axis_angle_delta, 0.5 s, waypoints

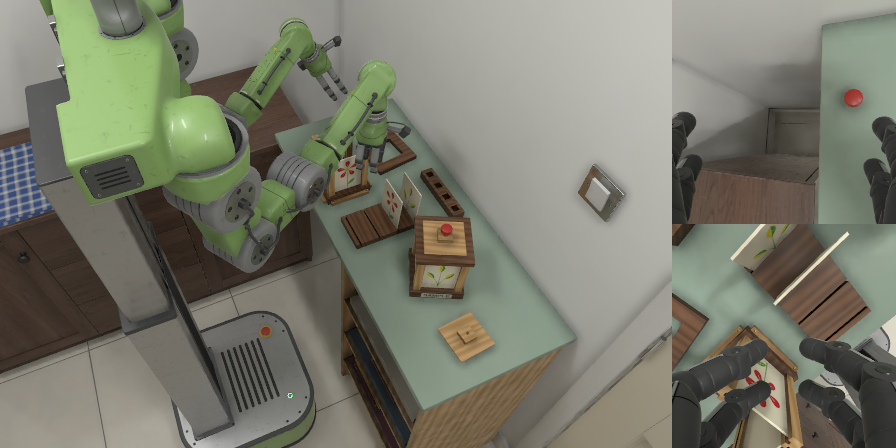R 498 73 180, -2 -3 -100, -65 -76 4, 22, tips 18 -19 146, 18 20 147, -18 19 146, -18 -19 147. L 546 467 162, 48 31 -82, 5 -95 -32, 126, tips 18 74 147, 18 -74 147, -18 -74 147, -18 74 147. Base. Camera 45 -779 1188, 23 56 -80, 92 -39 -1

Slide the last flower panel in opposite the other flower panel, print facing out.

right position: 2.8 -5.3 -1.5; rotation: -0.01 0.03 -1.00 38.1; gripper: 2.3; thumb: 0.0 0.0 0.0; index: 0.0 0.0 -0.1; middle: 0.0 0.1 0.0; ring: 0.0 0.0 0.0
left position: 0.0 0.0 0.0; rotation: -0.81 0.57 0.16 0.1
base: 0.0 0.0 0.0
